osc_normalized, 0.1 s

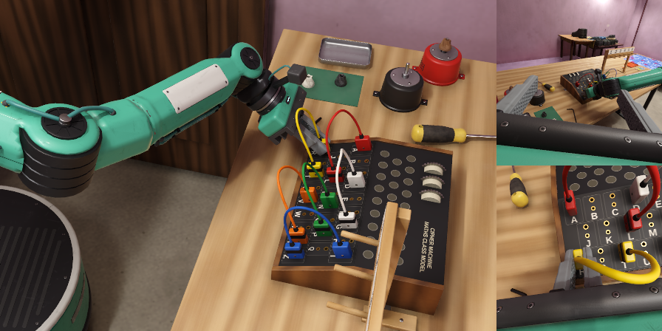R 823 -56 54, 75 -15 -65, -20 -98 0, 11. L 576 319 366, 66 -75 -7, -75 -65 -6, 110. Camera 722 -958 925, -2 69 -72, 100 5 2

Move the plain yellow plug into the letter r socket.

[0.000, 0.001, 0.000, 0.000, 0.000, 0.000, 0.60, 0.000, 0.000, 0.000, 0.000, 0.000, 0.000, -1.00]
